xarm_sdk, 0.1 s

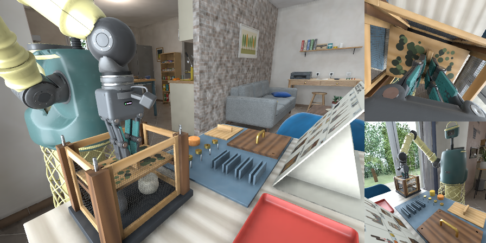R 675 -301 147, 0 -1 -100, -19 -98 1, 9. Base. Camera 970 -546 328, -49 82 -29, 86 50 -3
arm.set_servo_cartesian([675.0, -300.9, 147.2, 179.7, -0.2, -10.7])
arm.set_gripper_position(71)
base.move(0.0, 0.0, 0.0)

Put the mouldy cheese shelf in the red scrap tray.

arm.set_servo_cartesian([674.2, -301.3, 180.9, 179.6, -0.4, -10.6])
arm.set_gripper_position(2)
base.move(0.0, 0.1, 0.0)
